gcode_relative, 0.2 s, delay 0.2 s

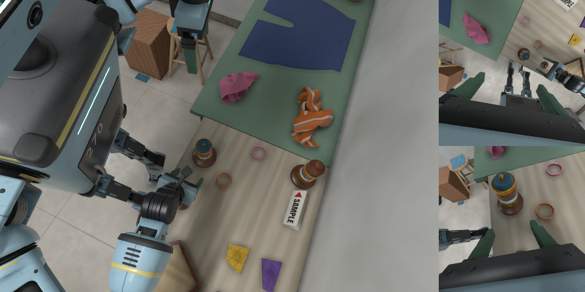R 325 -49 901, 14 62 -77, 98 -22 0, 75. L 330 156 1259, 0 0 -100, 0 -100 0, 110. Base. Camera 434 -229 1641, -4 39 -92, 98 18 4

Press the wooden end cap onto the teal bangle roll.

T1 G91 G1 X-6.2 Y-22.8 Z-14.3
